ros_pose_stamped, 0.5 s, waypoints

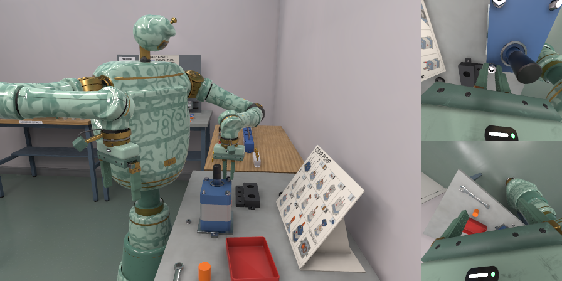R 352 -354 294, 1 0 -100, -100 0 -1, 110. L 339 120 169, 0 0 -100, -89 -46 1, 16. Base. Camera 960 -741 621, -61 74 -28, 77 64 0
right_pose: {position: {x: 0.3517, y: -0.3544, z: 0.2935}, orientation: {x: -0.708, y: 0.707, z: -0.002, w: 0.002}}
right_gripper: {position: 0.1100}
left_pose: {position: {x: 0.3395, y: 0.1204, z: 0.1692}, orientation: {x: 0.855, y: -0.519, z: 0.000, w: 0.003}}
left_gripper: {position: 0.0160}
base: {forward: 0.0000, left: 0.0000, turn_left: 0.000}

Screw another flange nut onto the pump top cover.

right_pose: {position: {x: 0.3518, y: -0.3543, z: 0.2934}, orientation: {x: -0.707, y: 0.707, z: -0.002, w: 0.002}}
left_pose: {position: {x: 0.3399, y: 0.1203, z: 0.1687}, orientation: {x: 0.475, y: -0.880, z: 0.000, w: 0.002}}
left_gripper: {position: 0.0000}
